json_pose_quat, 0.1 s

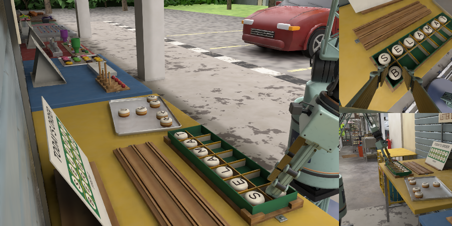R 641 376 55, 30 -30 -91, -71 -71 0, 54. Camera 1198 912 532, -39 -85 -36, -91 42 -1
{"arm": {"position": [0.641, 0.376, 0.055], "rotation": [0.084, 0.902, -0.373, 0.201], "gripper": 0.054}}

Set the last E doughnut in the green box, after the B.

{"arm": {"position": [0.642, 0.374, 0.082], "rotation": [0.084, 0.902, -0.373, 0.200]}}
